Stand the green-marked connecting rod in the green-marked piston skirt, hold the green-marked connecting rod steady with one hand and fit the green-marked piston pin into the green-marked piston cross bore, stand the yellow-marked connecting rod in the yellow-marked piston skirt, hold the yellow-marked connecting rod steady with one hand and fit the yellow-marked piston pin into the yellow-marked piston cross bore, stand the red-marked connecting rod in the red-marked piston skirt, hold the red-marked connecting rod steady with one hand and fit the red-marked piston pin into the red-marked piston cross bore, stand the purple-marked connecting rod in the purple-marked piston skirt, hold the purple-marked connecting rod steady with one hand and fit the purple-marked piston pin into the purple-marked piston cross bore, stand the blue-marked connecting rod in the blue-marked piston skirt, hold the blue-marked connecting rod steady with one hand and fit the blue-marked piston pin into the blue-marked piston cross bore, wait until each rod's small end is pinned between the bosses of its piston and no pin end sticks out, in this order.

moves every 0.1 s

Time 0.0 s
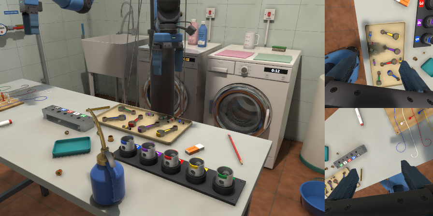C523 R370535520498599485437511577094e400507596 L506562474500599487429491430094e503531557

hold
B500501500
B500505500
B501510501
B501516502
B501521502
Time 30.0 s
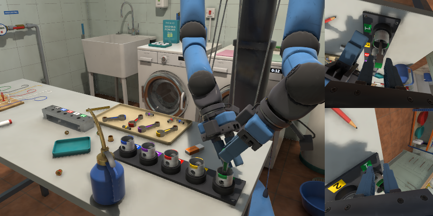C523 R546600391531575441568440459022e528534503 L538584382451582529449500414026e597535439

R489493534506501506500 L500473505504499500500
R482492543507502509500 L493475514509498500500
R476492549508503511500 L486479526514497499500
R473493552509505512500 L478487539521496498500
R471494553510506512500 L471495548526496497500
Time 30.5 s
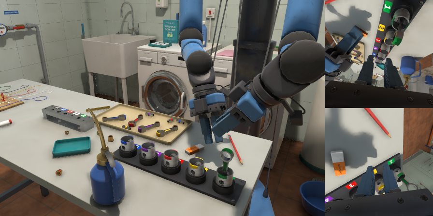C523 R536595415514586452575459448022e528541523 L532572393450575544454520414026e595535439

R470496553510508513500 L469500551528496496500
R469498553509509514500 L469503551528495494500
R470500554508511515500 L469506552528495492500
R471501553507513514500 L470509550528496490500
R473502548506512513500 L473510545525497490500
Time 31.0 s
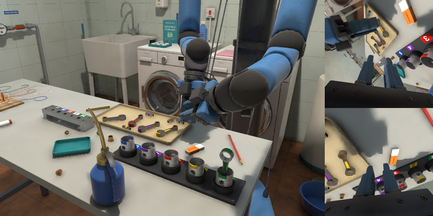C523 R519594444483593466570487430022e529544544 L515575421454550573467567434026e588534442

R476503541505511512500 L477509538521497491500
R483502530503509509500 L483507527515498493500
R490501518502505505500 L490505516509499495500
R495501508 L496503507505499498500
R499500502501501501500
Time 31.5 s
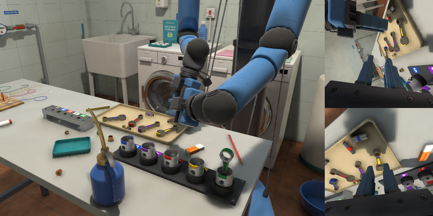C523 R511595459467591474561500421022e529543554 L507578434457535583477585452026e583533442

hold
hold
R498505498
R495512497
R493520495
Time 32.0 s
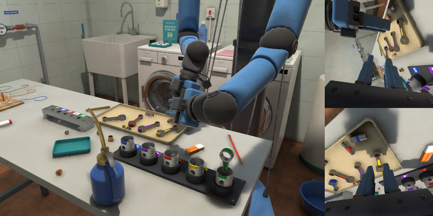C523 R510598458467591475561500421022e529543553 L507578434456535583477585452026e583533442

R491524493499500500500
R492522493
R494517495 L500499500
R496511497
R498505499500500500478
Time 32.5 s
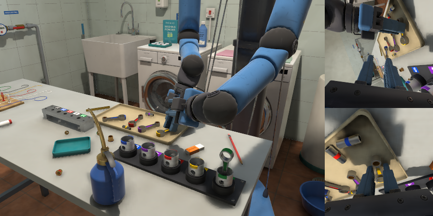C523 R506608455467591474561500421022e529544549 L507578434456535583477585452026e583533442

hold
R500500500
L500500500
hold
hold
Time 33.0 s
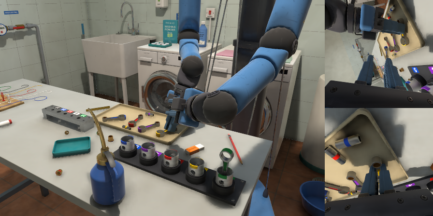C523 R506609455467591474561500421010e529544549 L507578434456535583477585452026e583533442

hold
R500495500 L499500501
R500490500499499501500 L498501503
R499484500497494502500 L498501504
R498480499494488504500 L498502505
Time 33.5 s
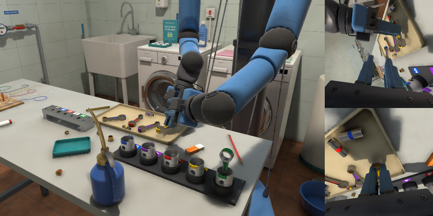C523 R506603454467589469566499425010e529543551 L506579435456535583477585452026e583533443

R497479498490482506500 L498502505
R496480498487477509500 L498501505
R495480499486475512500 L498501505
R495480499485476515500 L498502505
R495482498485479516500 L498502505
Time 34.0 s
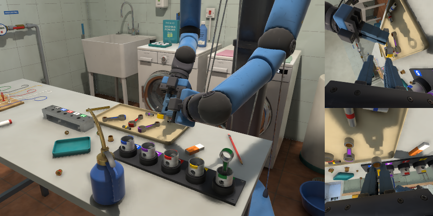C523 R503593454470570435592502460010e532540568 L505580438456535583477585452026e582533444

R496484498486482516500 L498502505
R497487499489487512500 L498501504
R498491500492492508500 L499501503
hold
R500499500499499501500
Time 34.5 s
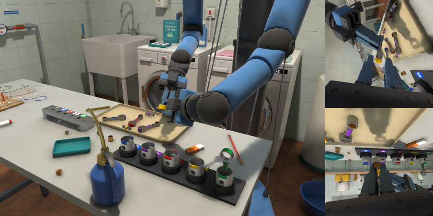C523 R502588453473555421596512476010e536538575 L504580440456535583477585452026e582534445

hold
hold
L498501503
L496502507500501500500
L493504511
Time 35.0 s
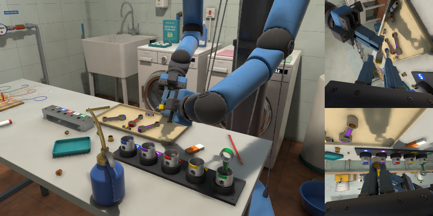C523 R502588453473555421596513476010e537538575 L503581442457535583477585452026e582533445

L492505513
L494505512
L497503508500500500474
L498501504
hold
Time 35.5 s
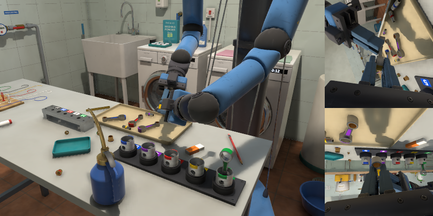C523 R502588453473555421596512476010e536538575 L500583446457535583477585452014e581534447

L500500500
hold
hold
R500500500500500500514
R500500501500500500513
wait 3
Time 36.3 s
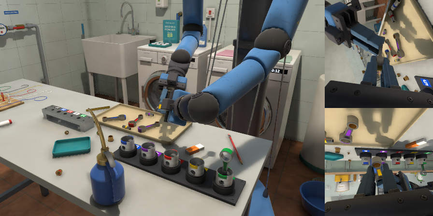C523 R502588453473555421596512476023e537538575 L500583446457535583477585452014e581534447

hold
R500499500500500500519
R501497504
R501494508501501500500
R495489512504503498500 L501499499499500500500
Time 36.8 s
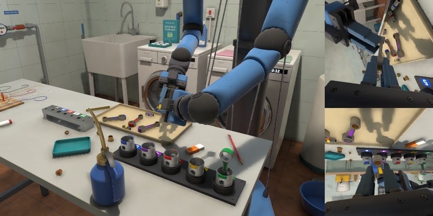C523 R502586456472556422596512475023e537537577 L500583446457535583477585452014e581534447

R486485514507506496500 L502498496498500501500
R475488514512511494500 L505495488494501503500
R465493512517514491500 L509491478488502506500
R458504509519514488500 L513487466482503509500
R456516508520514486500 L517486457478504510500
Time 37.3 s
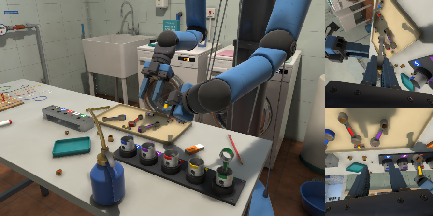C523 R485584463470580447590506457042e540540567 L505578434455549575466569435014e585535447

R460523507518512486500 L519486450475504510500
R467526506514509488500 L520487448473505510500
R477522505510507491500 L521489447471505508500
R487514503506504494500 L521492447471505506500
R495506502 L520496450473505505500
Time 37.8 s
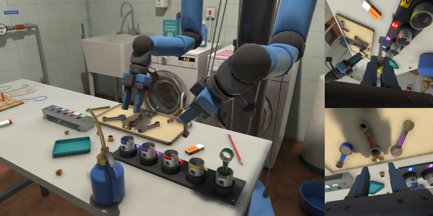C523 R471595465480593468584499446042e532544548 L516573405452574547452522415014e590535444

R499501501 L518501455477504503500
L513506467483503502500
R500500500 L508509479489502501500
L503510490494501500500
L500508496
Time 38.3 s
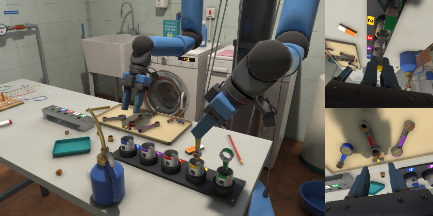C523 R471595465480593468584500446042e532544547 L522577392451582530448501415014e592535442

hold
hold
hold
hold
R499505498 L500501501
R497512496501500500500 L500503501500499500500
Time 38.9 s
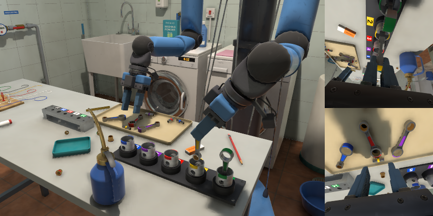C523 R471596465480593468584500446042e531544547 L522578392451582530448501415014e592535442

R495520493 L500505500
R494525491 L500507500
R495523492 L500509500499500501500
R496517494 L500511501
R498510497 L501512501
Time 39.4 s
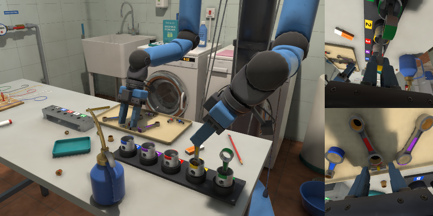C523 R468607461480593469584500446042e528544542 L521582392450582529449499414014e592536443

R499505499500501500460 L501511501
R500502500500501500460 L500508500
R500499500500500500460 L500506500
R500492500
R500485503500500500465
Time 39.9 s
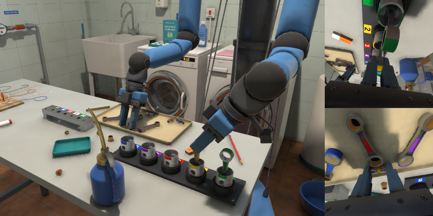C523 R468607460480593469584500446033e528544542 L521587392450582529449499414014e592536443

R500486513
R500490525
R500495534
R500498538
R500500539
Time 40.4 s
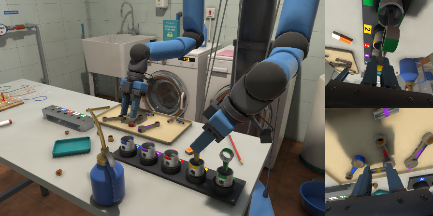C523 R468603474480593469584500446033e535543550 L521586392450582529449499414014e592536443

R500502537
R501508527
R501514515
R500513506
R500509502500500500514
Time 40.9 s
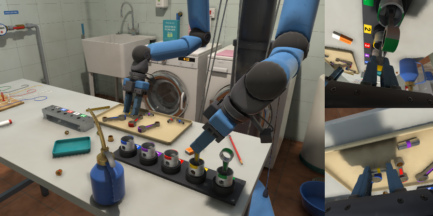C523 R468607487480593469584500446033e542542554 L522586392450582529449499414014e592536443

R500505500500500500509
hold
hold
hold
hold
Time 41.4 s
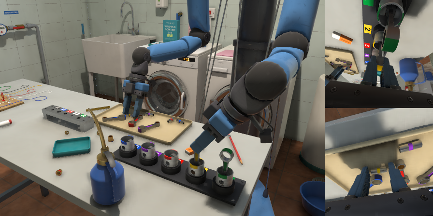C523 R468609487480593469584500446042e542542554 L521586392450582529449499414014e592536443

R500498501
R502489504
R504480507
R505477508
R505478508
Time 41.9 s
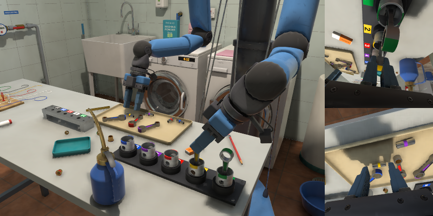C523 R470602489480593469584500446042e545541556 L521586392450582529449499414014e592536443

R503487504
R501496501
hold
L500500500
R500500500500500500478
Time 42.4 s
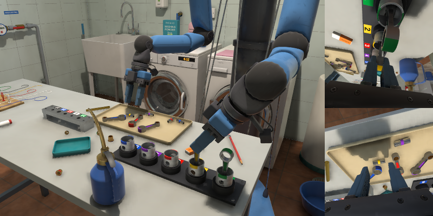C523 R470598490480593469584500446042e546541557 L521587392450582529449499414014e592536443

R501500500500503499500
R501499499501507498500
R502499497502513496500
R502499496503518495500
R503499495504523494500
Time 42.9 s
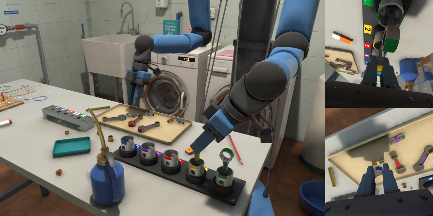C523 R471598489480595476572498431020e543542556 L522586392450582529449499414014e592536443

R504498495504526494500
R503498495504528495500
R503498495504529496500
R503497495504529498500
R504498495503529500500
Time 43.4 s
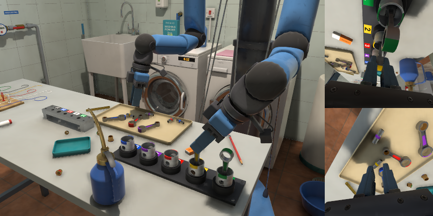C523 R473597486479598494527500404020e535543552 L522587392450582529449499414014e592536443

R503498495502530502500
R502497495502530504500
R503497495502529505500
R503497495501528506500
R502498496500526506500
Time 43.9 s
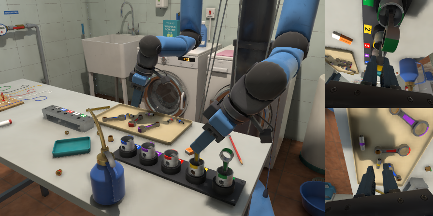C523 R475596483473596511471503404020e530544546 L522587392450582529449499414014e592536443

R502498496500522506500
R502498498500516505500
R501498498500510503500
hold
R500500500500501500500
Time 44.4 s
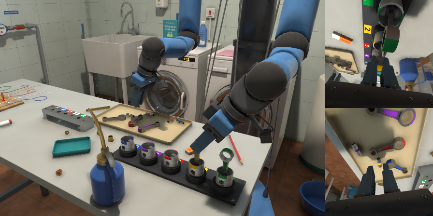C523 R475595482470593519447500415020e528544543 L522587392450582529449499414014e592536443

hold
hold
R498505502500500500497
R496512503
R494520505
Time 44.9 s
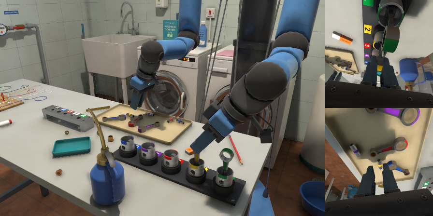C523 R474599483470593519447500415020e528544543 L522587392450582529449499414014e592536443

R491525505499500500500
R492523505
R494517504
R497511502
R498505501500500500483
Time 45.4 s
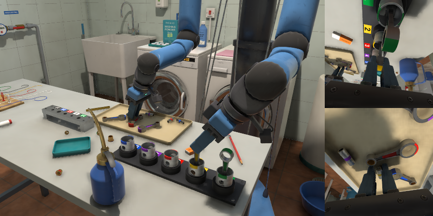C523 R471609485470594519446500416012e528544543 L521587392450582529449499414014e592536443

hold
hold
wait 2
R501496500
R502491498500499500500
R507487491499495499500
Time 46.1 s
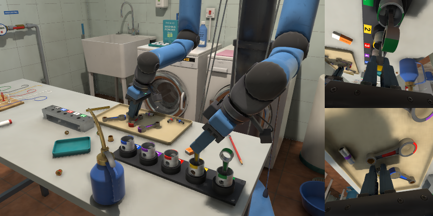C523 R471607485470594518447500415011e528544543 L521587392450582529449499414014e592536443

R513484483499489499500
R522484472498482498500
R530486462497477497500
R535489455496474497500
R537492452496472497500
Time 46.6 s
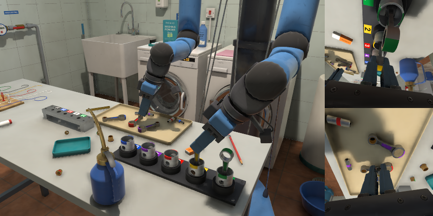C523 R484599468469595503480497402011e528544541 L522587392450582529449499414014e592536443

R538493451496471497500
R538495451496470497500
R539497451495470497500
R540498451495471498500
R540500451495472499500
